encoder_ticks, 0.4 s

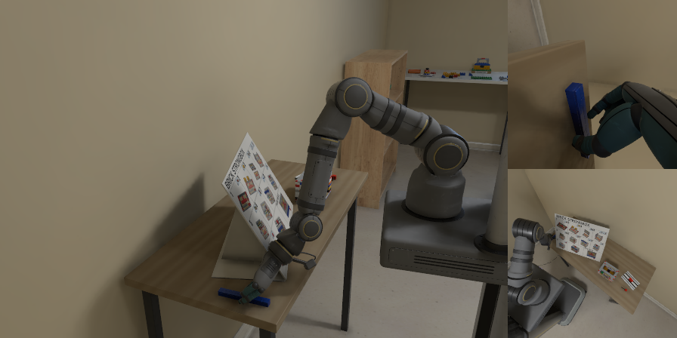R joints -14 53 21 112 -7 -33 -73, 468 295 15, 65 -4 -76, 7 100 0, 18, tips 13 18 104, 13 60 105, 5 37 62. Torso joints 570. Base. Camera 179 1063 654, 30 -88 -37, -95 -31 -3
1886,2653,2284,3326,1967,1668,1215,18,13,18,104,13,60,105,5,37,62,570,0,0,2048

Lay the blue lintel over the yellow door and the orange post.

1889,2665,2283,3315,1958,1669,1217,15,13,21,104,13,57,105,5,37,62,570,0,0,2048
